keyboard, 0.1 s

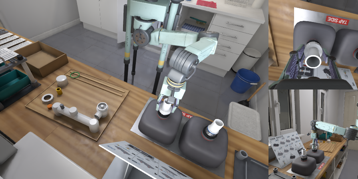R 181 513 400, 0 100 0, 95 0 -31, 54. Base. Camera 659, 5 72 69, 100 -7 0

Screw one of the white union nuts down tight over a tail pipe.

> e12 x10
